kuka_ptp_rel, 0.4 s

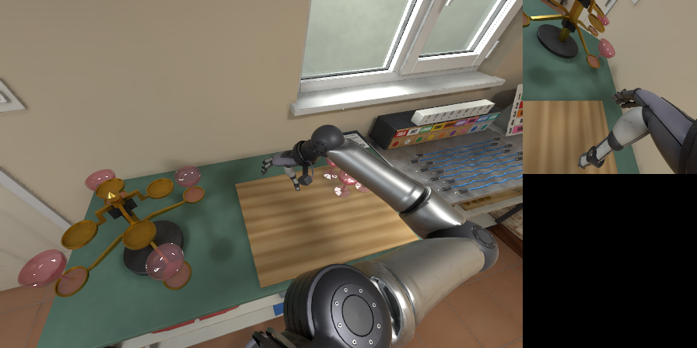R joints 108 124 86 125 -89 -67 -5, 323 -411 246, 1 0 -100, 99 10 1, 81, tips 13 -18 100, 18 96 101, 3 97 101, -11 97 98. Torso joints 801. Base. Head -50 46. Camera 101 -64 695, 45 -53 -72, -76 -65 0

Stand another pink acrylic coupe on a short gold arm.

PTP_REL {A1 -2.13, A2 2.61, A3 -2.49, A4 -9.42, A5 -11.11, A6 4.65, A7 13.08}
